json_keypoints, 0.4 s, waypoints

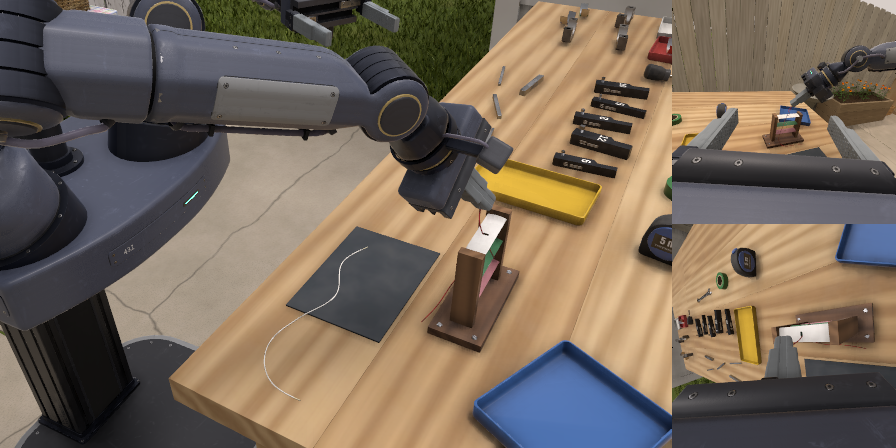R 611 68 974, 36 55 -75, -9 -78 -62, 0. L 370 250 1081, 88 -46 -7, -46 -89 6, 110. Camera 735 -551 1392, -37 72 -60, 90 44 -2
{"right": {"points": [568.6, 1.4, 1065.0, 612.2, 75.4, 980.5, 610.3, 59.7, 968.2]}, "left": {"points": [263.6, 305.5, 1089.5, 339.8, 192.4, 1085.0, 399.5, 307.6, 1076.8]}}

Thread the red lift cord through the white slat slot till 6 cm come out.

{"right": {"points": [579.3, 2.6, 1041.5, 623.0, 76.5, 957.1, 621.1, 60.9, 944.8]}, "left": {"points": [263.7, 305.4, 1089.4, 339.9, 192.3, 1084.9, 399.6, 307.5, 1076.8]}}
